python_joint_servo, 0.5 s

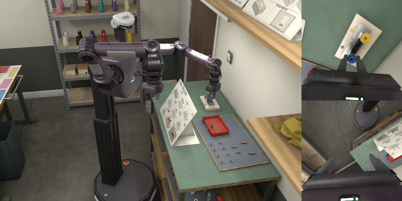R joints -1 146 17 104 -84 57 117, 396 -348 497, 0 0 -100, 0 100 0, 110. L joints 83 45 -108 46 -70 12 58, 567 460 88, 0 0 -100, 59 80 0, 26. Torso joints 845. Base. Camera 792 -1378 1238, -31 78 -55, 93 36 -1
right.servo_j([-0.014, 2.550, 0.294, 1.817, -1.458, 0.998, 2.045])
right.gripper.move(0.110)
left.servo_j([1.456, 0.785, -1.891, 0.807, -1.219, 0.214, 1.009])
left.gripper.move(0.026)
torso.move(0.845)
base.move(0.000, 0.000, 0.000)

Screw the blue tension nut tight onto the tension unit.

right.servo_j([-0.014, 2.548, 0.293, 1.818, -1.458, 0.997, 2.045])
left.servo_j([1.560, 0.768, -2.127, 0.873, -1.114, 0.337, -0.042])
left.gripper.move(0.021)
